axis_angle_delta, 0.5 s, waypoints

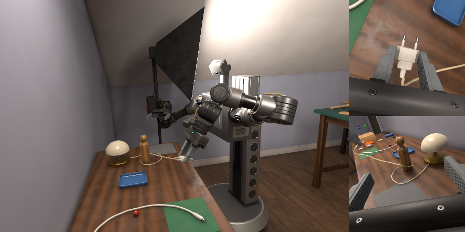R 509 -46 165, 57 82 -7, 82 -57 0, 110. L 536 481 124, 53 -8 -84, 7 -99 14, 34. Camera 808 1214 488, -30 -92 -24, -94 33 -5

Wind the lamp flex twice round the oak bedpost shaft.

right position: 0.0 0.0 0.0
left position: 3.9 13.0 -0.6; rotation: -0.15 0.28 0.95 10.1; gripper: 0.0
